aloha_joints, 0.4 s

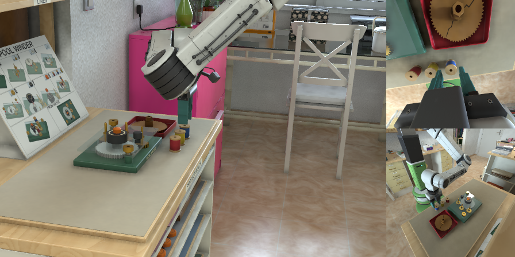R joints -35 49 100 112 -48 -97 -77, 612 -202 76, 0 0 -100, 0 -100 0, 40. Torso joints 513. Base. Camera 281 1294 554, 19 -93 -32, -98 -21 3
[-0.613, 0.847, 1.737, 1.947, -0.845, -1.701, -1.344, 0.43, 0.513, 0.000, 0.000, 0.000]

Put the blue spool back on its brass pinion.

[-0.618, 0.840, 1.747, 1.936, -0.835, -1.686, -1.337, 0.43, 0.512, 0.000, 0.000, 0.000]
